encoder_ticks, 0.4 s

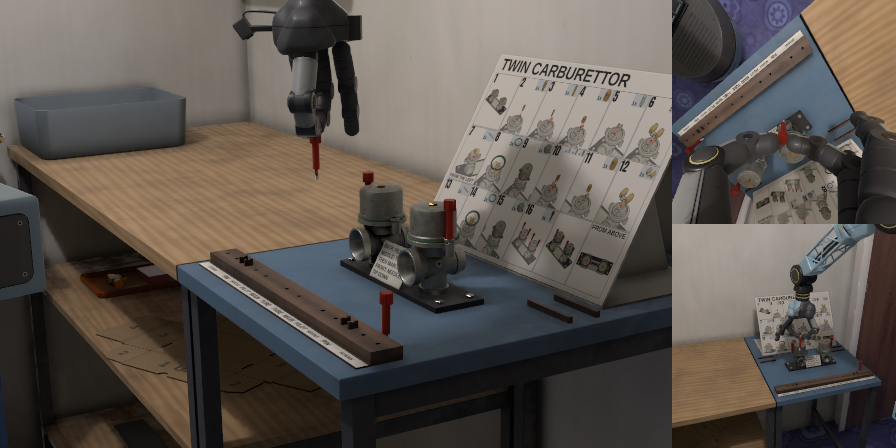R joints -40 35 -29 100 21 50 -38, 698 215 995, 0 0 -100, 77 64 0, 7, tips 0 -18 158, 30 95 176, 0 13 160, -30 95 176. Torso joints 511. Base. Camera -172 -953 1232, 59 77 -24, 79 -62 -3
1595,2451,1719,3184,2290,2622,1612,7,0,-18,158,30,95,176,0,13,160,-30,95,176,511,0,0,2048

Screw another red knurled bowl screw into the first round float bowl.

1707,2433,1831,3159,2200,2627,1163,0,0,-11,154,30,95,176,0,4,156,-30,95,176,510,0,0,2048
